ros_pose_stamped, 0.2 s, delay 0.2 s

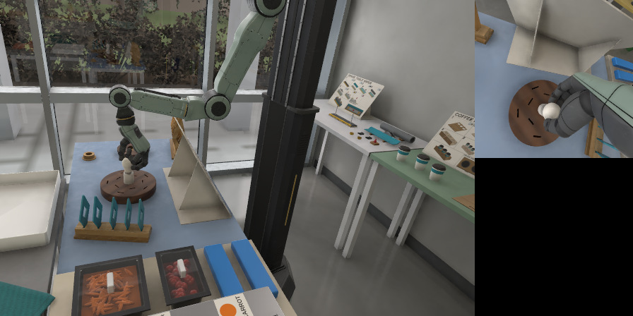R 528 -138 891, 33 -28 -90, -69 58 -44, 36, tips 20 30 148, 31 84 150, 8 85 149, -14 49 76. Base. Camera 815 974 1486, -52 -73 -44, -84 53 11
pose: {position: {x: 0.5279, y: -0.1384, z: 0.8908}, orientation: {x: -0.412, y: 0.883, z: -0.203, w: 0.094}}
gripper: {position: 0.0358}
thumb: {thumb_x: 0.0197, thumb_y: 0.0300, thumb_z: 0.1483}
index: {index_x: 0.0308, index_y: 0.0844, index_z: 0.1497}
middle: {middle_x: 0.0084, middle_y: 0.0854, middle_z: 0.1494}
ring: {ring_x: -0.0136, ring_y: 0.0486, ring_z: 0.0758}
base: {forward: 0.0000, left: 0.0000, turn_left: 0.000}

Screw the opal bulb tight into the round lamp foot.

pose: {position: {x: 0.5296, y: -0.1370, z: 0.8907}, orientation: {x: -0.240, y: 0.944, z: -0.220, w: 0.055}}
gripper: {position: 0.0211}
thumb: {thumb_x: 0.0207, thumb_y: 0.0431, thumb_z: 0.1449}
index: {index_x: 0.0298, index_y: 0.0769, index_z: 0.1480}
middle: {middle_x: 0.0083, middle_y: 0.0786, middle_z: 0.1469}
ring: {ring_x: -0.0136, ring_y: 0.0497, ring_z: 0.0715}
